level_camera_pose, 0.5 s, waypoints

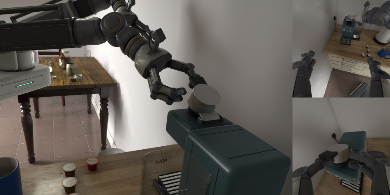R 104 150 459, 73 44 -53, -67 28 -69, 30, tips 0 -24 129, 12 23 131, -12 22 131. L -32 85 838, 41 60 -69, -85 -2 -53, 126, tips 0 75 145, 12 -74 147, -12 -74 147. Camera 423, 2 34 94, 100 -7 0
R526537365573544447433528431030t500500500i500500500m500500500 L492521459541560431415498447126t500500500i500500500m500500500

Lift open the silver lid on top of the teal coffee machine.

R532526349568536436432498427030i500499500 L492521459542560431415498447126
